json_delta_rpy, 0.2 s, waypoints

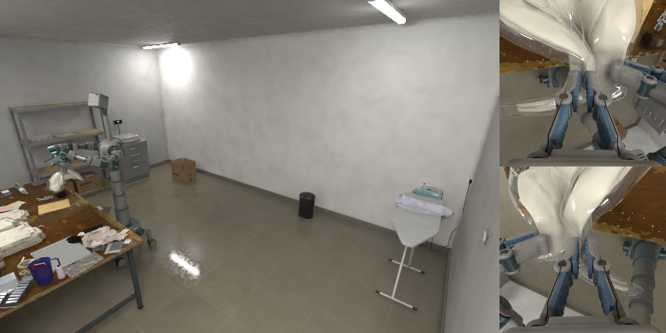R 562 172 1338, 1 41 -91, 0 -91 -41, 7. L 562 240 1344, 1 -43 -90, -1 -90 43, 7. Base. Camera 1427 2942 2205, -77 -54 -34, -57 82 0

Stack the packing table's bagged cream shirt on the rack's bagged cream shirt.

{"right": {"position": {"x": -0.8, "y": -3.8, "z": 1.3}, "rotation": {"roll": 0.5, "pitch": 0.0, "yaw": 0.0}, "grip": 0.05}, "left": {"position": {"x": -0.8, "y": -5.2, "z": 1.4}, "rotation": {"roll": 0.0, "pitch": -0.1, "yaw": 0.0}, "grip": 0.06}, "base": {"forward": -21.9, "left": -27.7, "turn_left": -3.1}}
